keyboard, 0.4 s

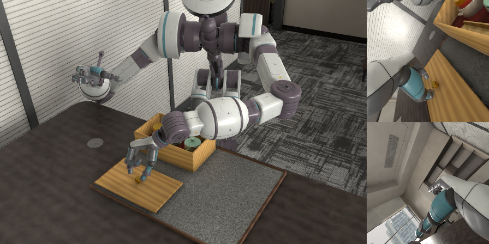R -318 611 1223, 72 -14 -68, -67 -41 -62, 119, tips 21 -14 152, 30 130 154, 6 130 155. L -204 916 1049, -30 89 -34, 82 5 -57, 22, tips 21 -28 154, 22 -88 155, 9 -54 92. Camera 1760, -2 55 83, 100 4 0

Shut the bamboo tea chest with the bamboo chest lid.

L> f19
